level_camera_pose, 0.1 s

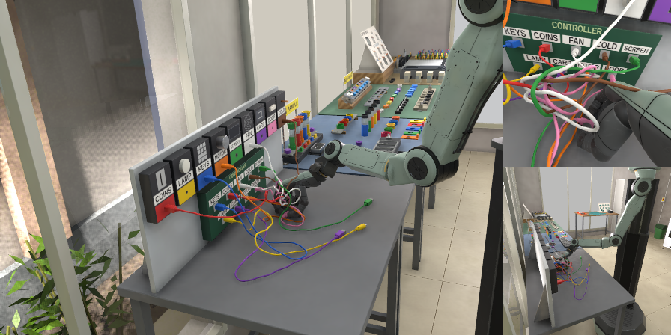R 51 702 1337, -29 89 -36, -78 0 62, 0, tips 23 40 128, 25 66 130, 8 53 77, -13 50 69. Base. Camera 1550, -3 36 93, 100 8 0
R513676584471589464422500562000t500500500i500500500m500500500r500500500 B500500500

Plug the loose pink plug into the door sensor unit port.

R513676585472589465422500562000t502521488i504481487m500501499r500500499
